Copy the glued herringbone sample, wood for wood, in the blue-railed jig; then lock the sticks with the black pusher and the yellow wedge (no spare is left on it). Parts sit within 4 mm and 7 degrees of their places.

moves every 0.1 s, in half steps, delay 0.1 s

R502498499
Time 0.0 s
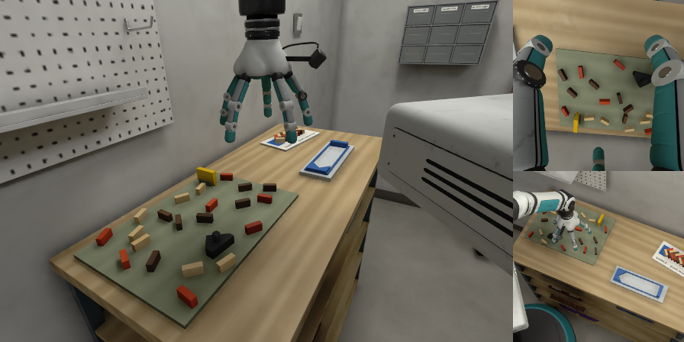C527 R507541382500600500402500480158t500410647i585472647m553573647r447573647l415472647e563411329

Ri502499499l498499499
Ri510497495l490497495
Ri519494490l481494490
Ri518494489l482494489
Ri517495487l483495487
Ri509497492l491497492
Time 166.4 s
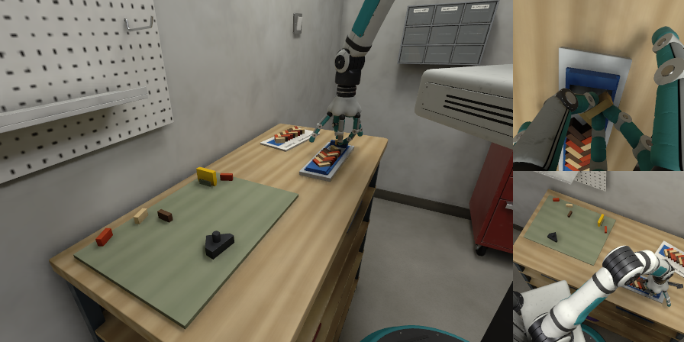C527 R574586474500600500525500403010t500487647i593469643m508511646r492510647l406470643e599439423

R500512494
R501508496
R502500499
R501496498
R494496492
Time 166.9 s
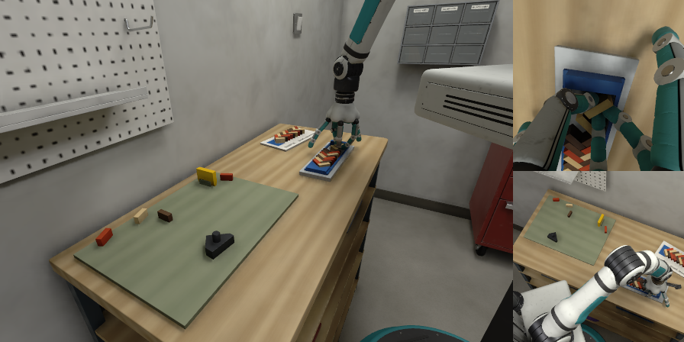C527 R573590474501600500524500403010t500487647i593469643m508510646r492510647l406470643e598441425

R487498486
R483498485
R485498488
R488498492
R489498493499500502500
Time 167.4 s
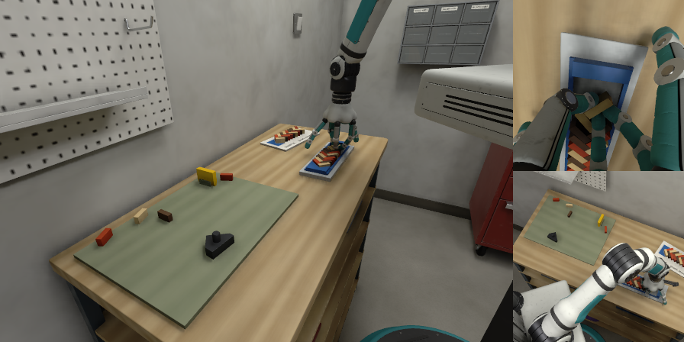C527 R570590471501600500524500403010t500487647i593469643m508510646r492510647l406470643e596441423

hold
Rm500496499
hold
hold
Rt500504499m500498499r501497499
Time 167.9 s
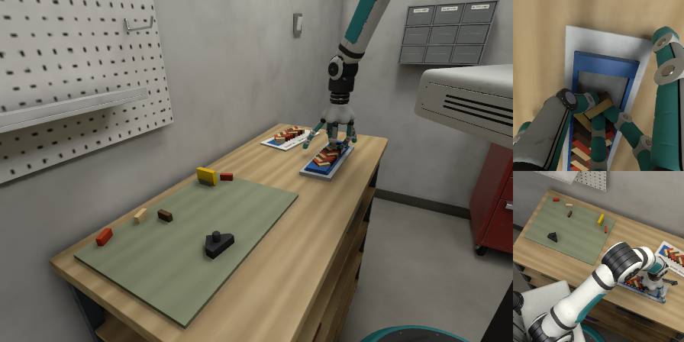C527 R568589470500600500524500403010t500487647i593469643m508511646r492510647l406470643e595441423

R502500499t500499500m500500499r500499500
Rr500501500
Rm501501500r499501499
Rt500500499
Rt500499499m501502500r498501500
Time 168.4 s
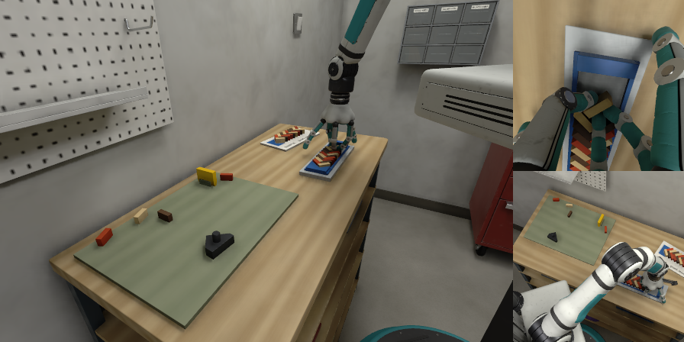C527 R568590470500600500524500403012t500485647i593469643m508511646r492511647l406470643e595441423

R506496502t500495500m503504500r496504501
R508492502r495505501
R508480502t500497500m501502500
R506466500500504500500i507498496r499502500l493498496
R488454492500522500500i513496492l488496492
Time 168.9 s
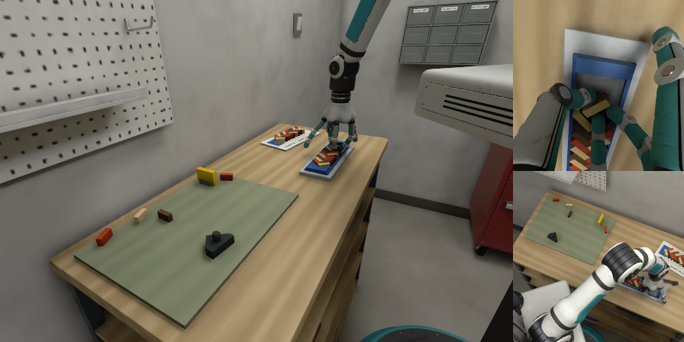C527 R569588471500600500524500403022t500480647i593469643m511515646r488516647l406470643e596440422

R466454480500542500500t500501500i513496491m500500501r501499500l487496491
R446466469500564500500i510497493l489496491
R433480463500580500500i507498494l492497494
R427490462500586500500i506498494
R427494462500586500500i504499496l497499498
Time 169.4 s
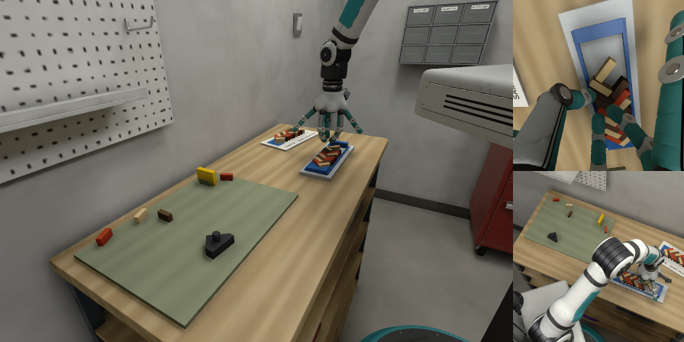C527 R558579465500600500479500402022t500481647i608465633m511515647r489515647l390465632e593434415

R427498462500586500500i502499498
R427498462499588502500i502499498
R428498460499588502500i504499496
R428496460499588502500l499499498
R428498460499586502500l498499498
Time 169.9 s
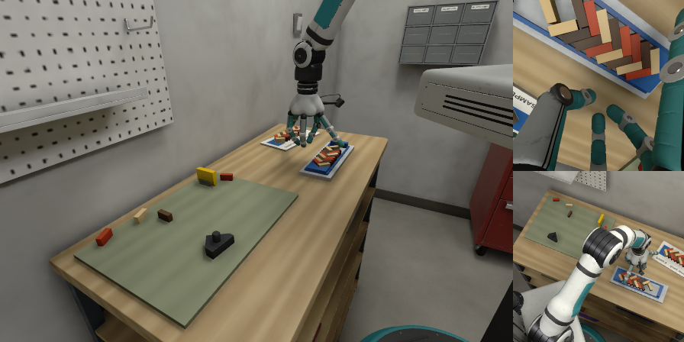C527 R538578455500600500414500448021t500481647i610464631m511515647r489515647l389464631e582436409

R427498462500586500500l497499497
R427498462500588500500i502499498
R427498462499588502500l499500498
R428498460499586502500i503499497
R428498460499586502500l498499498
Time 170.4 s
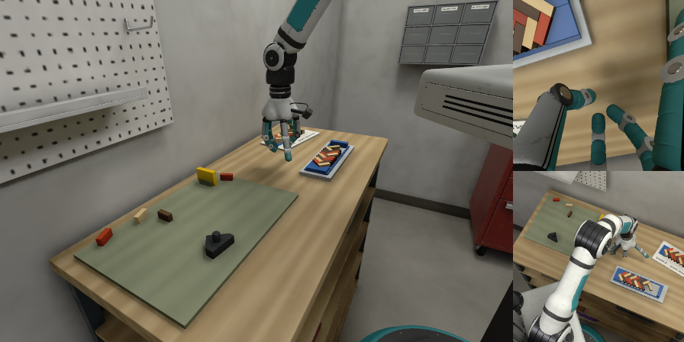C527 R517578445500600500404500528021t500481647i611464631m511515647r489515647l388464630e573441403

R427498462499588502500
R427496462499588502500
R427498462499586502500l499500499
R430500460500586500500
R433506463500582500500
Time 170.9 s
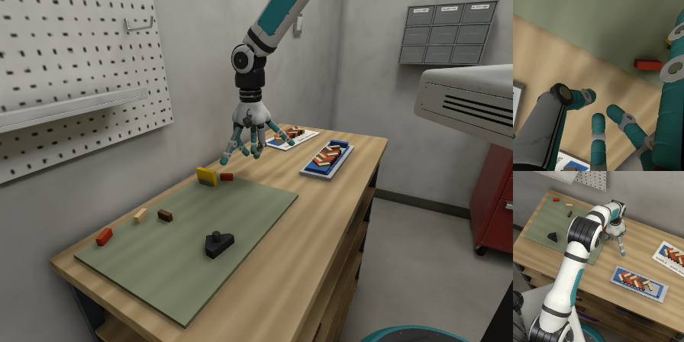C527 R497578435500600500454500589021t500481647i611464631m511515647r489515647l387463629e564448397

R440514467499572502500l498500498
R459526476499552502500
R477532485499530502500l497499497
R491520494499514502500
R499504496
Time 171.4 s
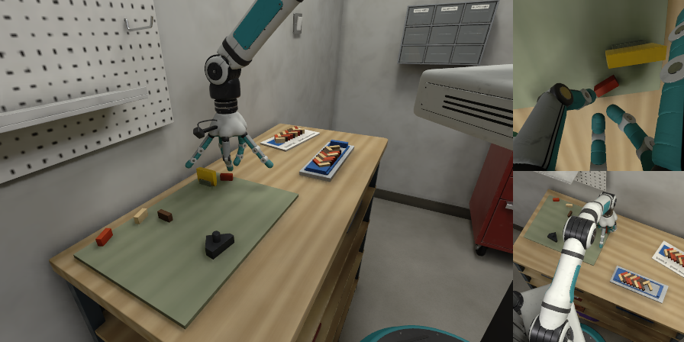C527 R483584428501600500509500600021t500481647i611464631m511515647r489515647l389464631e556458394

hold
R502498499
R500502500t500502500i502499498m499498500r501498500l499499499
R492518500t500505500m497495500r503496500
R485532500502498501500t500505500r503495500
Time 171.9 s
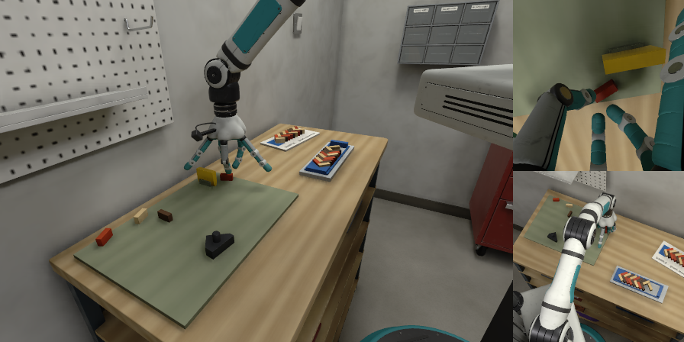C527 R482585427500600500511500599021t500482647i611464631m511515647r489515647l388464630e556459394

R487528501t500505500i501500499m496495500r504495500
R494512500t500505500m496495500r504495500
R500502500t500503498m499497498r502498498
Rt500506496i498501502m498495496r503495496l503501503
Rt500506495i495501504r502496496l506502505
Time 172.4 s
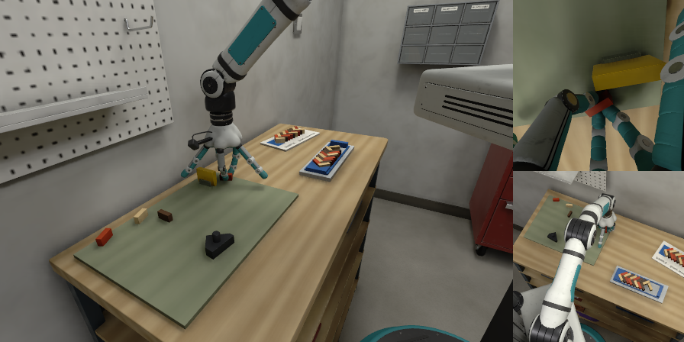C527 R480591428500600500510500599010t500486648i611464631m507511648r493511648l387463629e554466394

R502496499t500508496i494502505m497494497r503494497l507503507
R502490499i495502504l506502505
R502480499i498501502l506502505
R502470499r502494497l506502504
R502462499i501500499l503501502
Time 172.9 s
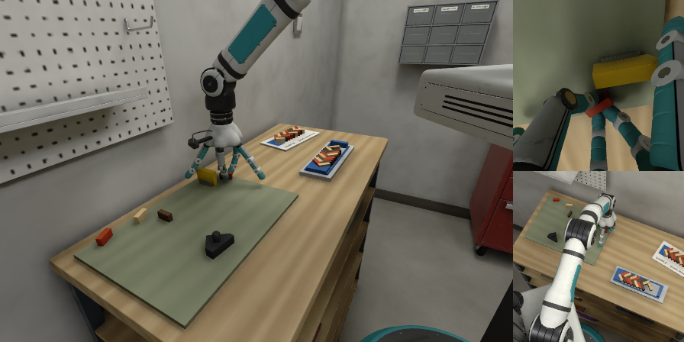C527 R480589428500600500510500599009t500487647i602467639m507510647r493510647l396466637e554464394

R506466500500498500500
R510472501500496500500i499500501m498494497l503501502
R515474506500492500500i497501502
R520476510500488500500
R527478514500484500500
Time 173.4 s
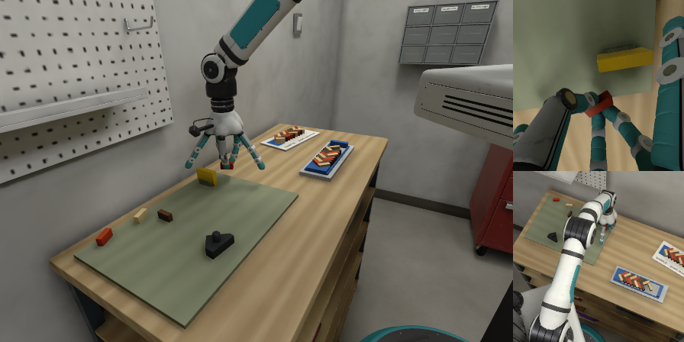C527 R481582428500600500507500600009t500486647i601467639m507510647r493510647l401468640e556458394

R537482518498478499500
R550482528500470500500i498500501l501500501
R567484537501460498500
R581486545501450498500m499493497r501494497l500500499
R592490550500444500500i498501501l497499498
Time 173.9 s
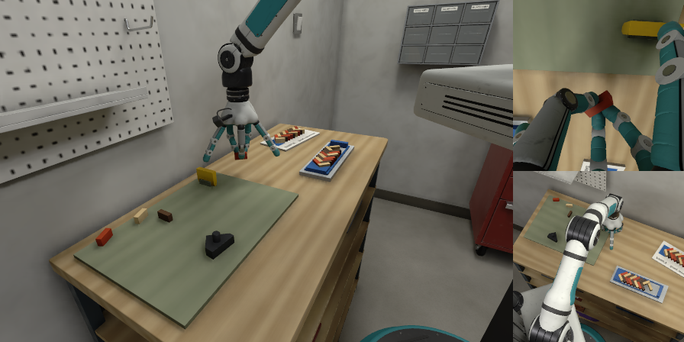C527 R493577435500600500482500598009t500486647i598468641m507510647r493510647l402468641e562450397

R603494557500438500500l498500499
R612496561500432500500i498501501l501501501
R615498564500430500500i498501501l499500499
R615498564501428498500
R615498564501428498500m499494497l499499499
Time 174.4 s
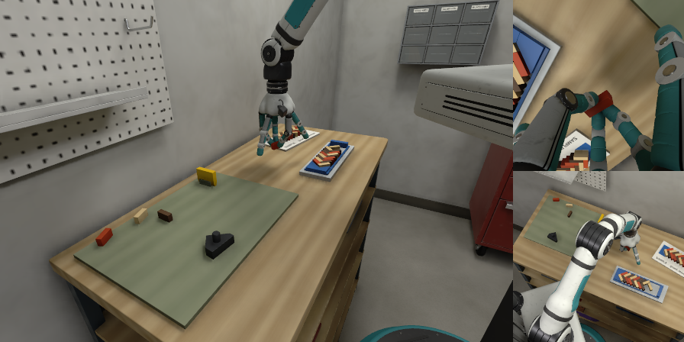C527 R520576451499600500430500571009t500486647i595469642m507510647r493510647l402468641e575440406

R615498564501428498500i499500500l502500501
R615500564502428501500
R613502564502428501500
R609508558501432498500l502501501
R598516551501440498500
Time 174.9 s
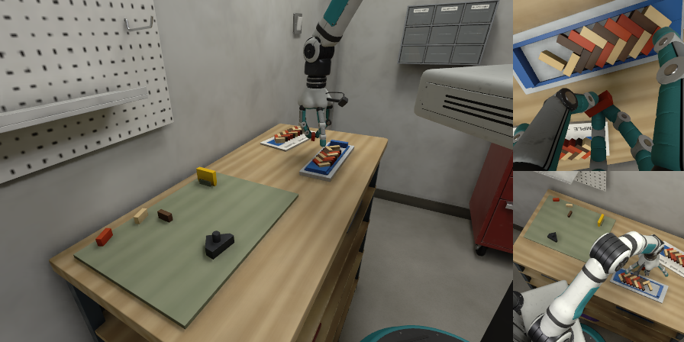C527 R551577469499600500401499512009t500486647i593470643m507510647r493510647l402468641e590436416

R571526538501456498500r500494498l502501501
R543528524502472499500l503501501
R520518510502486501500
hold
R502498499
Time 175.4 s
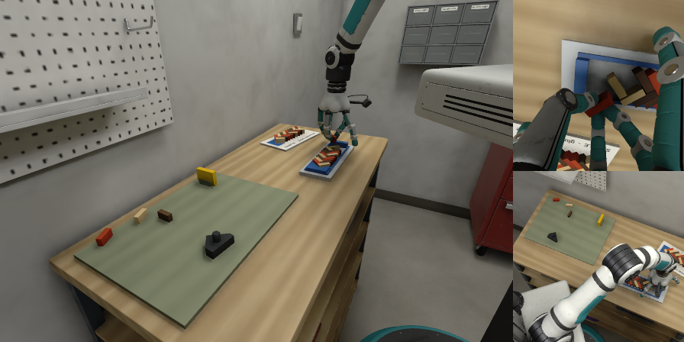C527 R567583479500600500403500476009t500486647i593470643m507510647r492510647l406469643e597440423

hold
R502500499
R501514498
R502526494
R503522488
